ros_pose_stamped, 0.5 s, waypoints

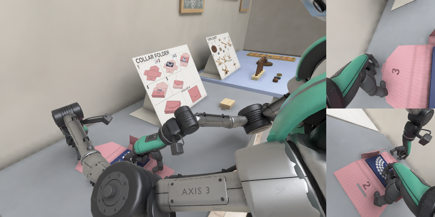R 457 106 829, 10 5 -99, 86 49 11, 37, tips 15 11 113, 15 83 114, 6 44 74, -10 41 66, -22 39 60. L 683 170 827, -1 12 -99, -77 63 8, 29, tips 16 -16 107, 16 -77 108, 7 -44 74, -10 -40 66, -22 -39 59. Base. Camera 134 456 1289, 51 -73 -46, -81 -58 1
right_pose: {position: {x: 0.4568, y: 0.1062, z: 0.8293}, orientation: {x: 0.500, y: 0.864, z: 0.048, w: 0.029}}
right_gripper: {position: 0.0372}
right_thumb: {thumb_x: 0.0150, thumb_y: 0.0112, thumb_z: 0.1133}
right_index: {index_x: 0.0151, index_y: 0.0830, index_z: 0.1142}
right_middle: {middle_x: 0.0058, middle_y: 0.0438, middle_z: 0.0744}
right_ring: {ring_x: -0.0099, ring_y: 0.0406, ring_z: 0.0659}
right_little: {little_x: -0.0216, little_y: 0.0393, little_z: 0.0596}
left_pose: {position: {x: 0.6827, y: 0.1698, z: 0.8266}, orientation: {x: -0.424, y: 0.903, z: 0.057, w: 0.024}}
left_gripper: {position: 0.0293}
left_thumb: {thumb_x: 0.0159, thumb_y: -0.0162, thumb_z: 0.1069}
left_index: {index_x: 0.0164, index_y: -0.0773, index_z: 0.1077}
left_middle: {middle_x: 0.0065, middle_y: -0.0436, middle_z: 0.0738}
left_ring: {ring_x: -0.0099, ring_y: -0.0401, ring_z: 0.0659}
left_little: {little_x: -0.0216, little_y: -0.0391, little_z: 0.0595}
base: {forward: 0.0000, left: 0.0000, turn_left: 0.000}

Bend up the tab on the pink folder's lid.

right_pose: {position: {x: 0.4571, y: 0.1052, z: 0.8229}, orientation: {x: 0.500, y: 0.864, z: 0.044, w: 0.027}}
right_gripper: {position: 0.0398}
right_thumb: {thumb_x: 0.0149, thumb_y: 0.0096, thumb_z: 0.1134}
right_index: {index_x: 0.0142, index_y: 0.0839, index_z: 0.1162}
right_middle: {middle_x: 0.0063, middle_y: 0.0438, middle_z: 0.0742}
right_ring: {ring_x: -0.0095, ring_y: 0.0404, ring_z: 0.0657}
right_little: {little_x: -0.0212, little_y: 0.0395, little_z: 0.0597}
left_pose: {position: {x: 0.6768, y: 0.1708, z: 0.8182}, orientation: {x: -0.428, y: 0.902, z: 0.057, w: 0.023}}
left_gripper: {position: 0.0297}
left_thumb: {thumb_x: 0.0159, thumb_y: -0.0158, thumb_z: 0.1074}
left_index: {index_x: 0.0164, index_y: -0.0774, index_z: 0.1077}
left_middle: {middle_x: 0.0065, middle_y: -0.0436, middle_z: 0.0739}
left_ring: {ring_x: -0.0104, ring_y: -0.0402, ring_z: 0.0653}
left_little: {little_x: -0.0207, little_y: -0.0388, little_z: 0.0595}
base: {forward: 0.0000, left: 0.0001, turn_left: 0.000}
